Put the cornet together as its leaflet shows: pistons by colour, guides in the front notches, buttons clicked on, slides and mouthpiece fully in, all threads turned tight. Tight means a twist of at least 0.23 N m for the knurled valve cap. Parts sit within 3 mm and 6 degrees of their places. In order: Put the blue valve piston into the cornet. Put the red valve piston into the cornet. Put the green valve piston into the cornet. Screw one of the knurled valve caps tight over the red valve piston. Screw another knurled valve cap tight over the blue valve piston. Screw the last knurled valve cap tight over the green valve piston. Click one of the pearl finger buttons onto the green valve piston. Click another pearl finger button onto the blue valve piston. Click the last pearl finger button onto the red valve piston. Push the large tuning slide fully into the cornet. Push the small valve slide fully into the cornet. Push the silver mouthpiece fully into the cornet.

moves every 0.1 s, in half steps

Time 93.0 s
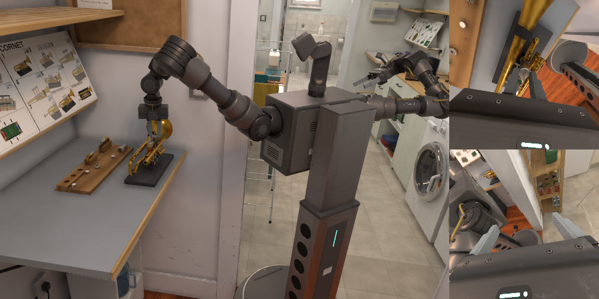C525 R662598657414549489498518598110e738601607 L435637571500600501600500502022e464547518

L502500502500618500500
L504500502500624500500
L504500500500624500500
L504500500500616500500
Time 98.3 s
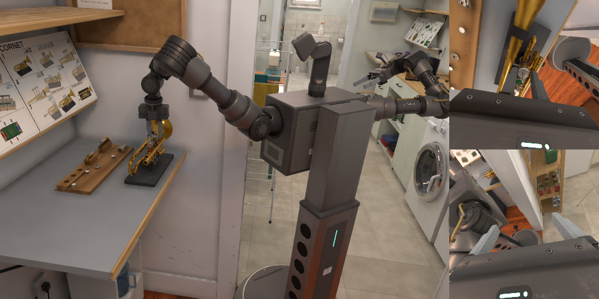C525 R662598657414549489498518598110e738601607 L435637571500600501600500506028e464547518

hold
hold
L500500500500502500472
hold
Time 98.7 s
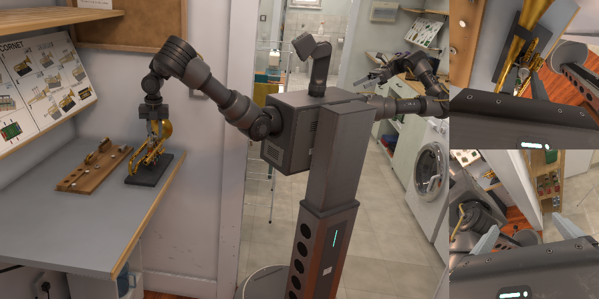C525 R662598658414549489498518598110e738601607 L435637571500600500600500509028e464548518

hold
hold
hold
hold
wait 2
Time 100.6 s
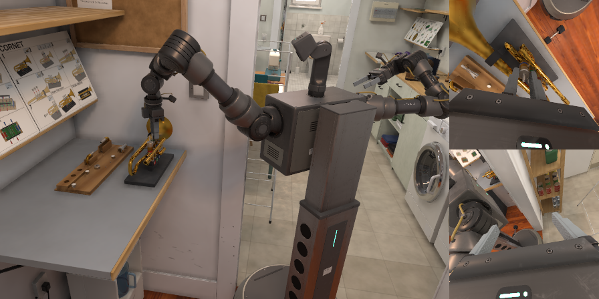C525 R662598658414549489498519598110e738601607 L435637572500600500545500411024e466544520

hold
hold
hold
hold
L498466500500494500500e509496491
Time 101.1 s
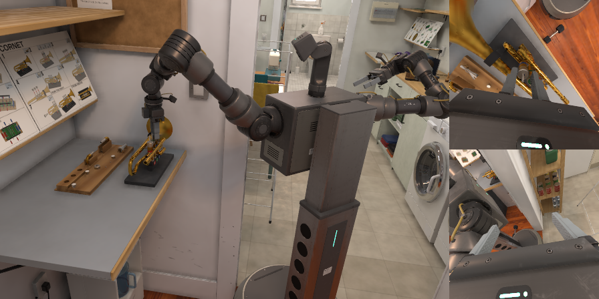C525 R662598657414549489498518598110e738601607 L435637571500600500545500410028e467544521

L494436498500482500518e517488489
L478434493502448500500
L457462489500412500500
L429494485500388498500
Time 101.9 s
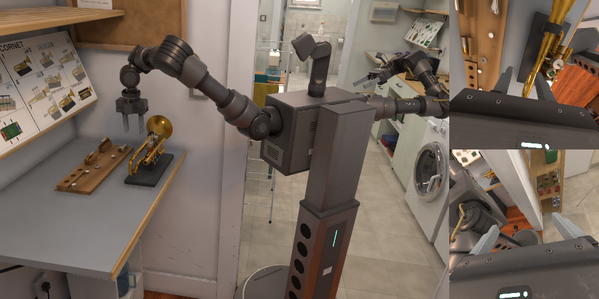C525 R662598657414549489498518598110e738601607 L414632566501600500600499498046e460549524

L408548478500382500500
L408552480500380502500
L408556480500382502500
L410562478498382502500
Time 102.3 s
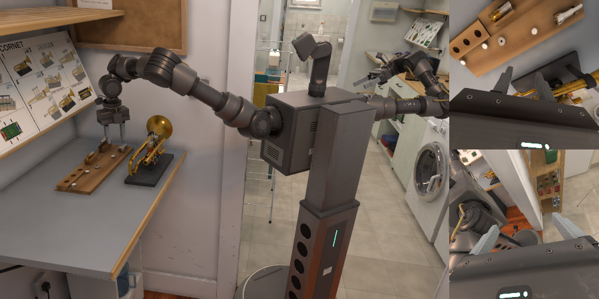C525 R662598658414549489498518598110e738601607 L396641562500600500572500570046e450560531

L416564479500382500500
L427566483500382502500
L439564486500386502500
L457560491498398502500
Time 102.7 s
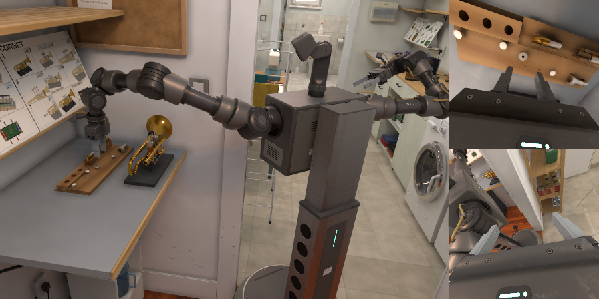C525 R662598658414549489498518598110e738601607 L382653559500600500503500600046e443573539

L476552494500414500500
L490532499500450502500
L498514500500478502500
hold
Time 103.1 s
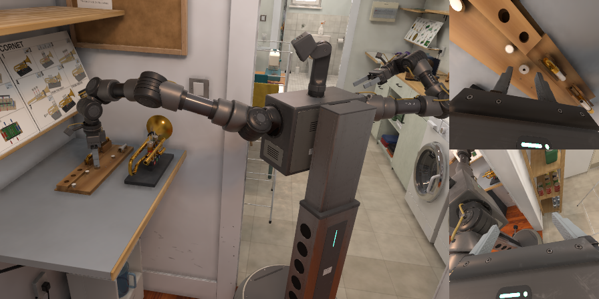C525 R662598657414549489498518598110e738601607 L379660558500600500463500593046e440580541

hold
hold
hold
hold
hold
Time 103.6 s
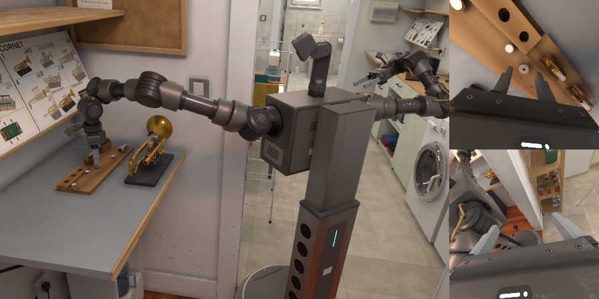C525 R662598657414549489498519598110e738601607 L379660558499600500463500593046e440580541

L500514498500500498489
L498526498
L498532498
L498524500
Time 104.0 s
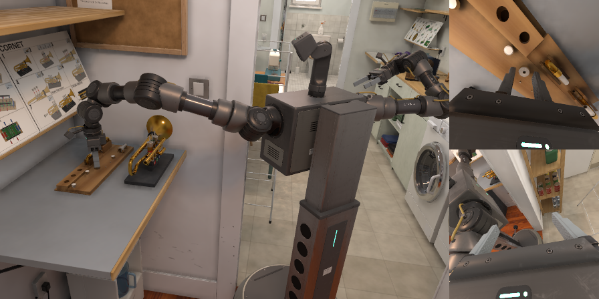C525 R662598658414549489498519598110e738601607 L379664558500600500463500593035e439582542

hold
L500504500
hold
L500500500502502500465
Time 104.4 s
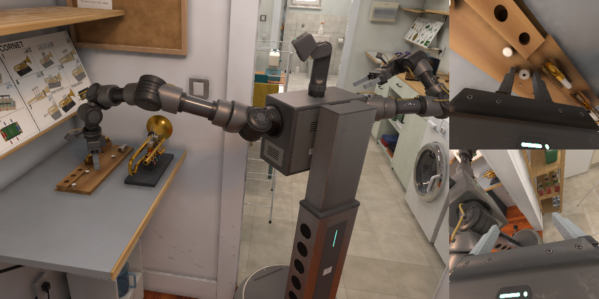C525 R663598657414549489498518598110e738601607 L379666558500600500463500593035e439583541

hold
L500500500500500500500
hold
hold
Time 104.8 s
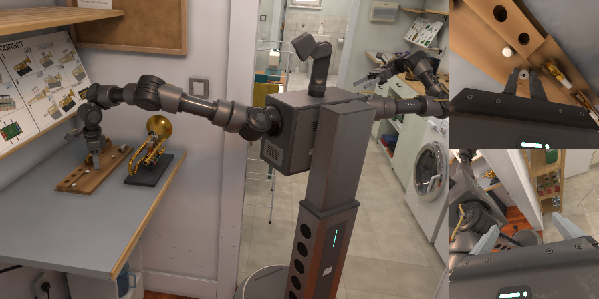C525 R662598657414549489498518598110e738601607 L379666558500600500464500593023e439583541

hold
hold
hold
L514470499500518500500
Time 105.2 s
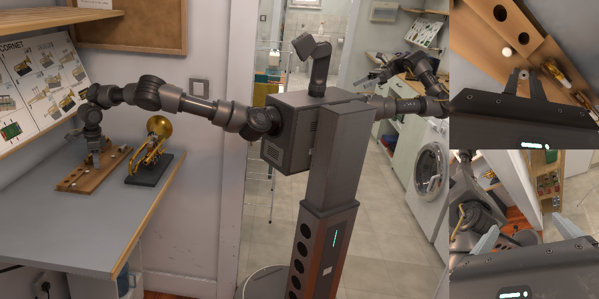C525 R662598657414549489498518598110e738601607 L379666558500600500464500593023e439583541

L530438502500538500500
L559414508500556500500e533422452
L581412511500566500500e546408445
L597414512500572500500e556404440
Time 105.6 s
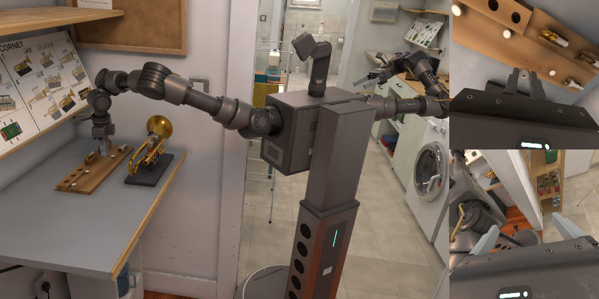C525 R662598657414549489498518598110e738601607 L390650560499600500501500600023e445570533

L601420509500572498500
L605422511500572498500e561418452
L605426511500572498500e566418462
L609428513500572498500
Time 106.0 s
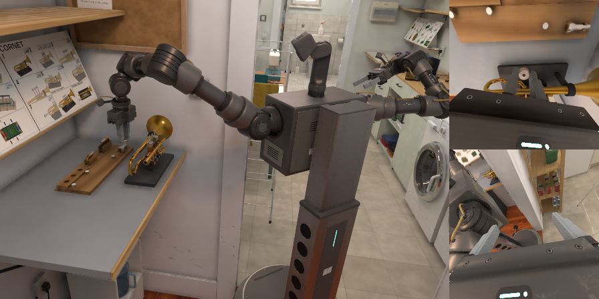C525 R662598657414549489498519598110e738601608 L410636562500600500547500588023e456554523

L611432513500572498500
L611440513498572498500e558456464
L601454511498570498500e548468467
L575484509500560498500
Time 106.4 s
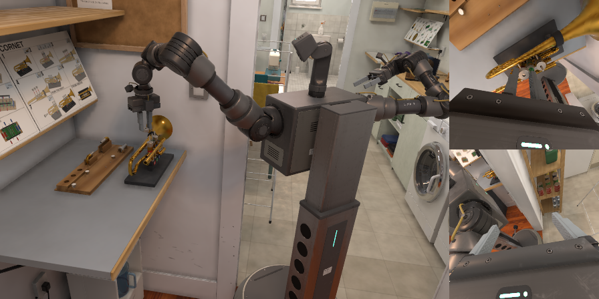C525 R663598657414549489498519598110e738602608 L430625564499600500582501558023e468545516

L549510507500546498500
L522518505500528498500
hold
L500502502
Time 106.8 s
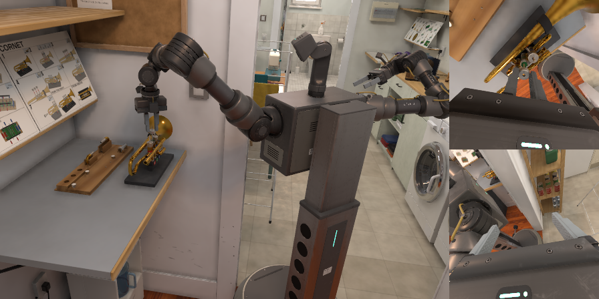C525 R662598657414549489498518598110e738601608 L434628564500600500590500543023e469545513

hold
L502500500
hold
hold
hold
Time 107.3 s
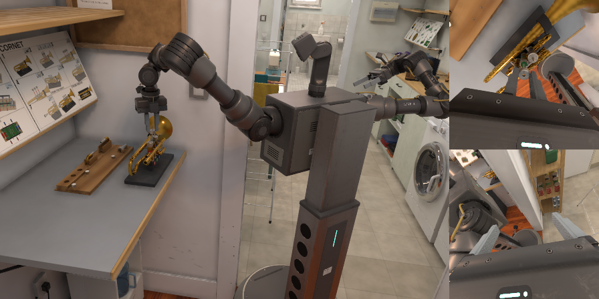C525 R662598657414549489498518598110e738601607 L434628564500600500590500543023e469545513

L498500502
L496502504
L496510504
L498520504
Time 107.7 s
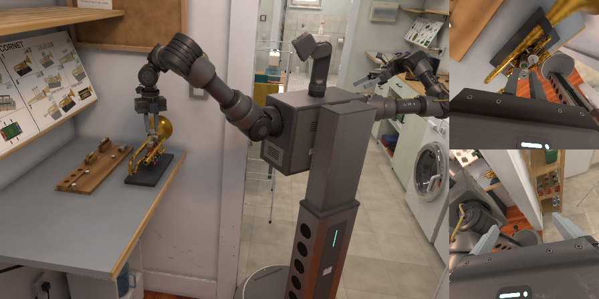C525 R663598658414549489498518598110e738601607 L434629565500600500590500543023e468545514

L500524500
L500524500
L500526498
L500530500
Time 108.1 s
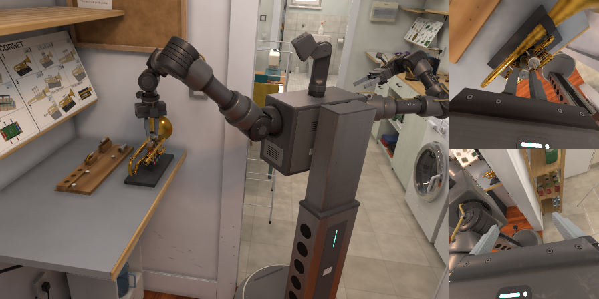C525 R662598657414549489498518598110e738601607 L434634565500600500590500543023e466548513

L500526500
L500520500
hold
hold
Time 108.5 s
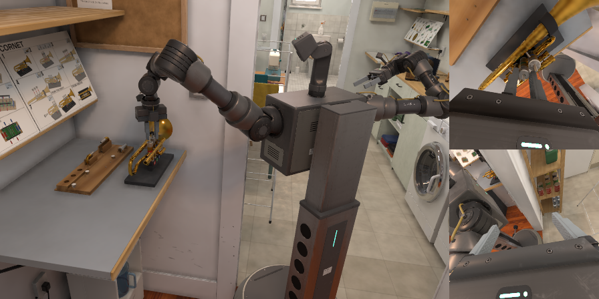C525 R663598657414549489498518598110e738601608 L434636565500600500590500543023e464549513

hold
hold
L500508500500544500500
L500508500500588500500
L500508498500616500500
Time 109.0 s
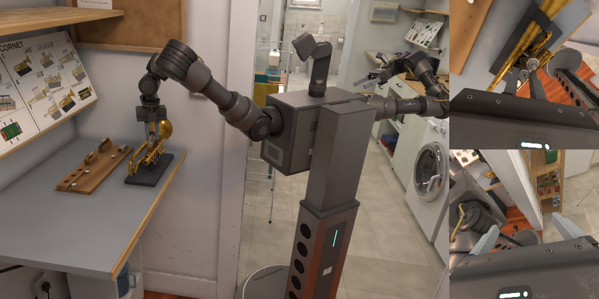C525 R663598657414549489498518598110e738601607 L434637565500600500598500519023e465549513

L500502500500622500500
L498502500500622500500
L498502500500614500500
L498502500500576500500
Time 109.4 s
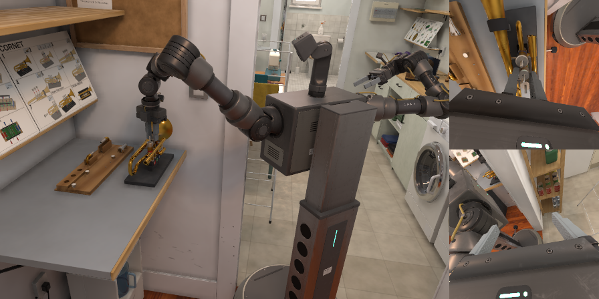C525 R663598657414549489498518598110e738601607 L434637565500600500583500444023e466547514

hold
L496502500500508500500
hold
hold
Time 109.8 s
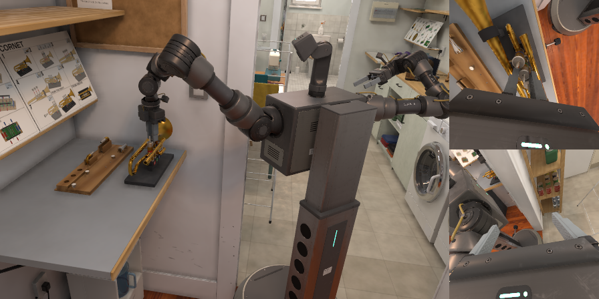C525 R663598657414549489498518598110e738601607 L434637565500600500573500431023e467546515

hold
L496502500500500500510
L496502500500500500506
hold
hold
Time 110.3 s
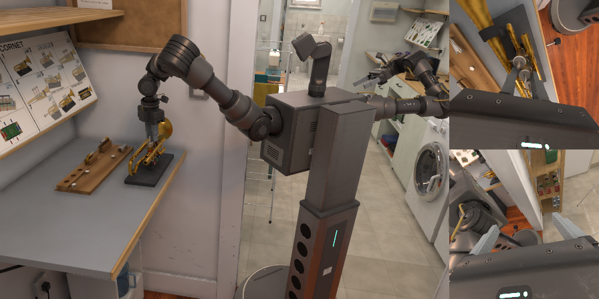C525 R662598658414549489498519598110e738601607 L434637565500600500573500431029e467546515

L502498500498474500500
L502498498498432500500
L500500498500398500500
L498500500500382500500
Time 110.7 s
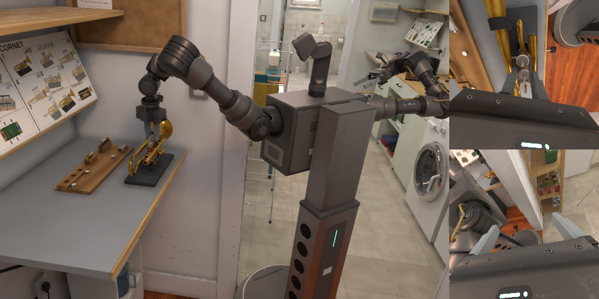C525 R663598658414549489498519598110e738601607 L434637565500600500593500462029e466547514

L500500500500380500500
L500500500500378500500
L502500500500402502472
L500500500500444500500
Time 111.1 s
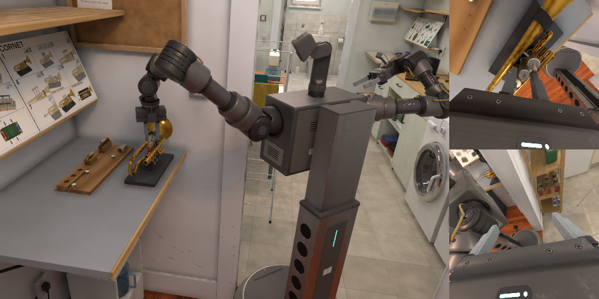C525 R662598658414549489498518598110e738601607 L434637565500600500593500536029e464550512

hold
hold
hold
hold
L500500500500524500500
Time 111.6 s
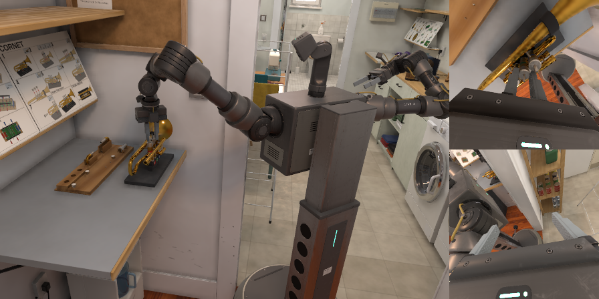C525 R663598657414549489498518598110e738601607 L434637565500600500590500544022e464550512

L500500500500566500500
L500500500500602500500
L500500500500618500500
L500500500500620500500
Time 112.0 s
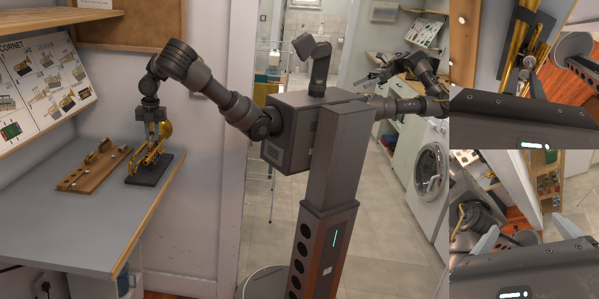C525 R663598657414549489498518598110e738601607 L434637565500600500599500490022e465548513

L498500500500622500500
L498500500500598500510
L498500500500556500506
hold
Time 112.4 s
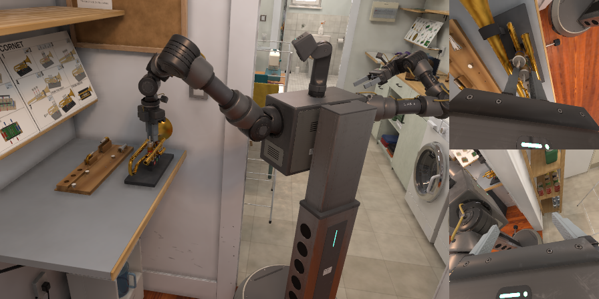C525 R663598657414549489498518598110e738601607 L434637565500600500574500433029e467546515

L500500500500502500500
L500500500500476500500
L500500500500434500500
L500500500500398500500
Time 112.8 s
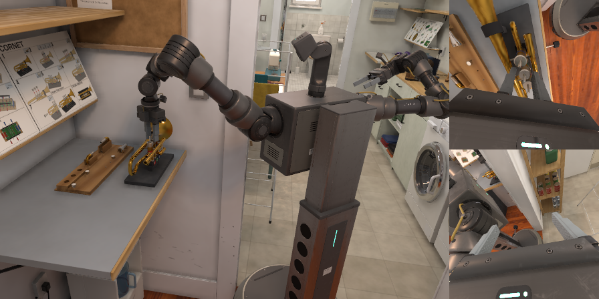C525 R663598657414549489498518598110e738601607 L434637565500600500583500445029e466547514

L500500500500380500500
L500500500500378500500
L500500500500378500500
L500500500500402500472
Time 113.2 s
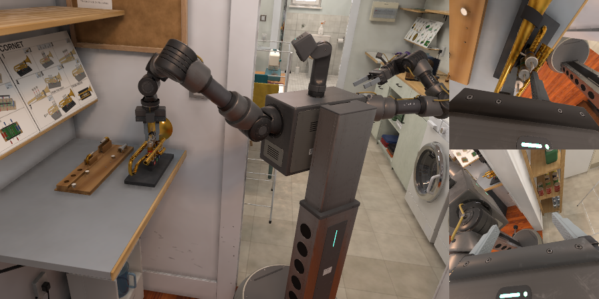C525 R662598657414549489498518598110e738601607 L434637565500600500598500521028e464550513

L500500500500444500500
hold
L500500500
L500500500500524500500
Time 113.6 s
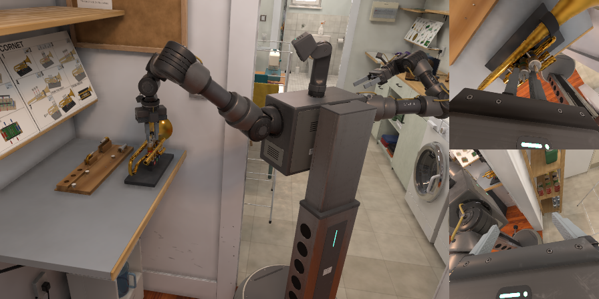C525 R663598658414549489498519598110e738601607 L434637565500600500590500544021e464551512

L500500500500568500500
L500500500500604500500
L500500500500618500500
L500500500500620500500
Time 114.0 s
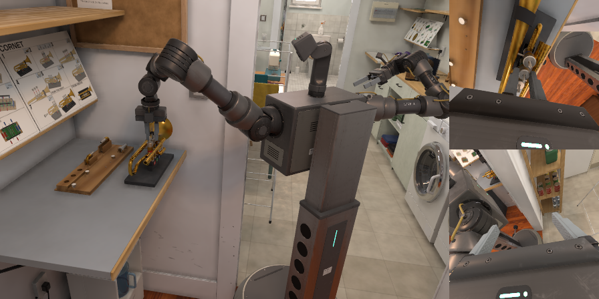C525 R663598658414549489498518598110e738601607 L434637565500600500599500489021e465549513

L498500500500622500500
L498500500500596500510
L498500500500554500507
hold
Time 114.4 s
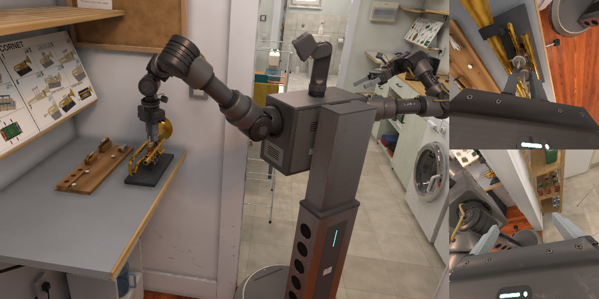C525 R663598658414549489498518598110e738601607 L434637565500600500574500433031e466546515

hold
L500500498500476500500
L502498500500432502500
L500498500500396502500
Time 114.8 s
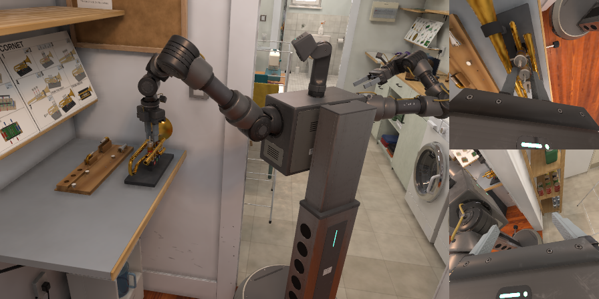C525 R662598658414549489498518598110e738601607 L434637565500600500584500445028e466547514

L500500500500382500500
L500502500500380498500
L500500500500378500500
L500500500500404500472
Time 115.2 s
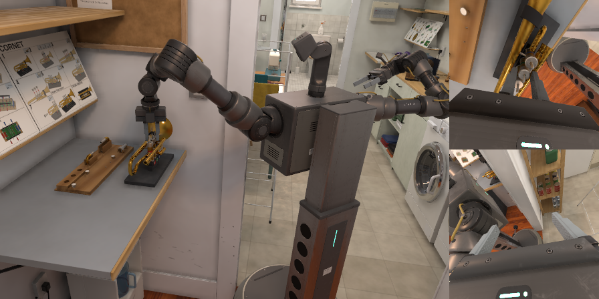C525 R662598657414549489498518598110e738601607 L434637565500600500598500521028e464550513

L500500500500446500500
L500500500500482500500
hold
hold
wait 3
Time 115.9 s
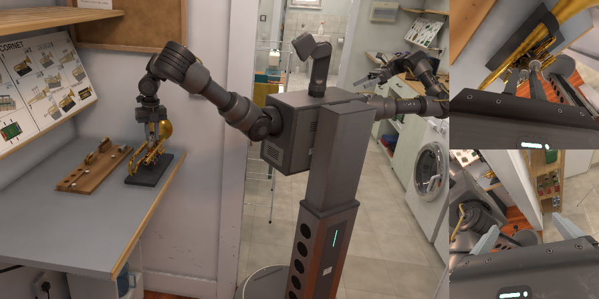C525 R662598657414549489498518598110e738601607 L434637565500600500590500544023e464551512

L500500500500544500500
L500500500500588500500
L500500500500618500500
L500498500500620500500
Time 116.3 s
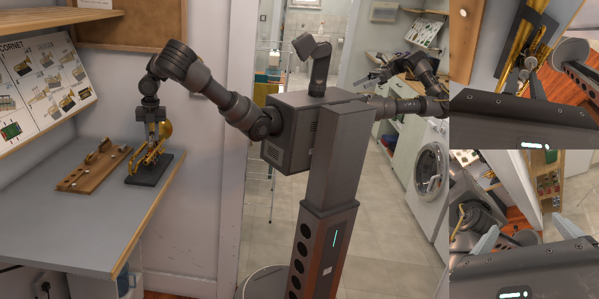C525 R663598657414549489498518598110e738601607 L434637565500600500600500499023e465549513

L500498500500622500500
L498498500500614500510
L498498500500576500505
L498498500500534500500
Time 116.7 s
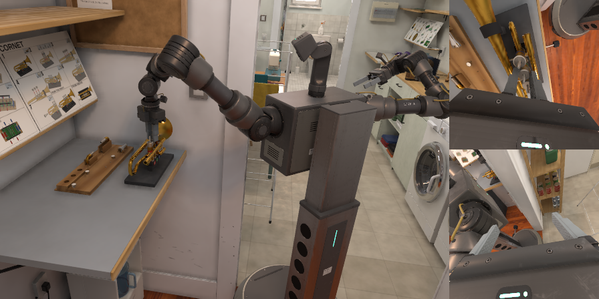C525 R663598657414549489498518598110e738601607 L434637565500600500575500434025e466547515

L498498500500508500500
hold
hold
L502500500500492500500
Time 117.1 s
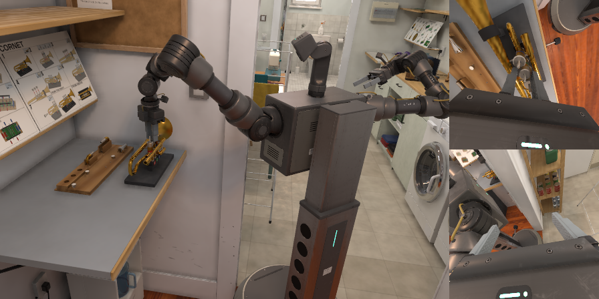C525 R662598657414549489498518598110e738601607 L434637565500600500573500432028e466546515

L502500500500456500500
L500500500500414500500
L498500500500386500500
L498500500500380500500
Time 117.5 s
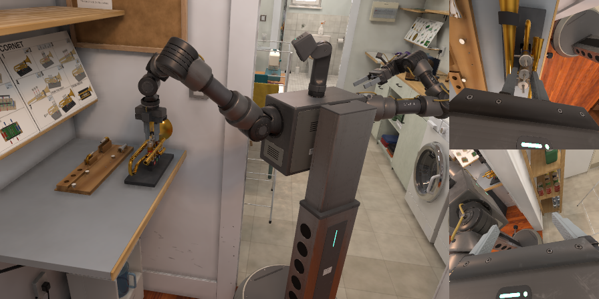C525 R662598657414549489498518598110e738601607 L434637565500600500598500481028e465548514

L500500500500378500500
L500500500500386500500
L502500500500424500500
L500500500500466500500
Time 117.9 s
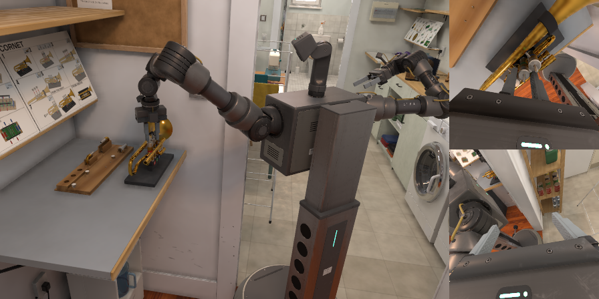C525 R662598657414549489498518598110e738601607 L434637565500600500590500543028e464551512

hold
L500500500500500500472
hold
hold
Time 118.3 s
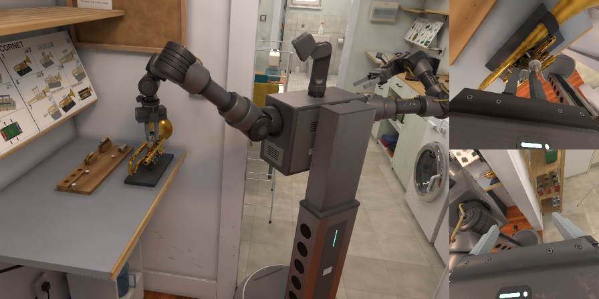C525 R662598658414549489498518598110e738601607 L434637565500600500590500544022e464551512

hold
L500500500500508500500
L500500500500544500500
L500500500500586500500
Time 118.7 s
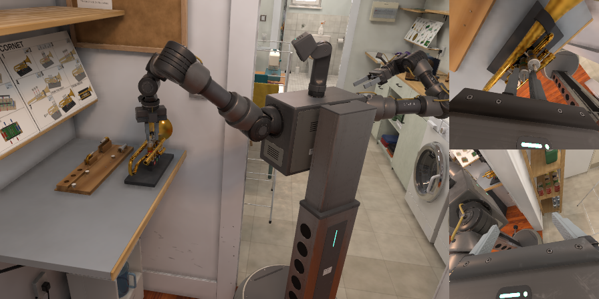C525 R662598657414549489498518598110e738601607 L434637565500600500596499527021e464550512

L500500500500614500500
L500500500500620500500
L500500500500622500500
L498500500500614500510
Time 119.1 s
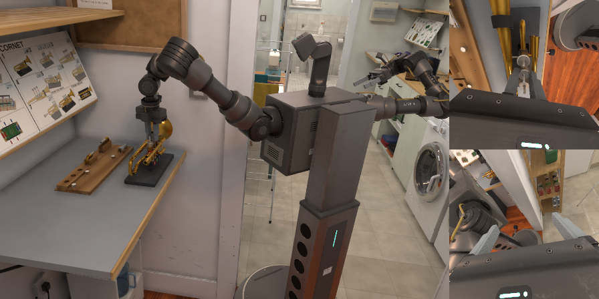C525 R663598657414549489498518598110e738601607 L434637565501600500587499451021e466548514

L498500500500576500507
hold
L498500500500508500500
L500500498500494500500
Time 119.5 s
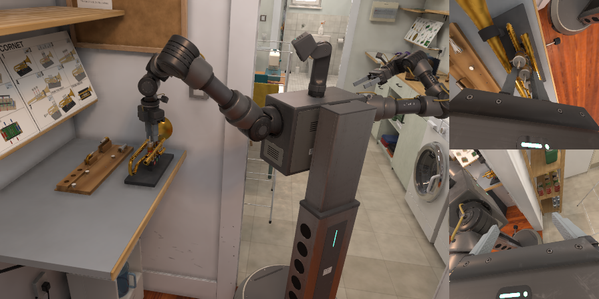C525 R662598658414549489498518598110e738601607 L434637565501600500573499431028e466547515

L500500500500456500500
L502500500500412500500
L500500500500386500500
L500500500500378500500
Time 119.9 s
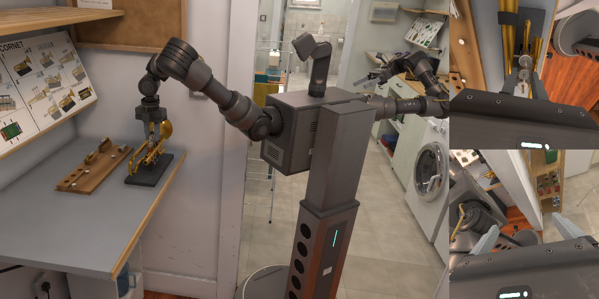C525 R663598658414549489498519598110e738601607 L434637565501600500598499481028e465548514

L498500500500378500500
L500500500500386500500
L500500500500424500500
hold
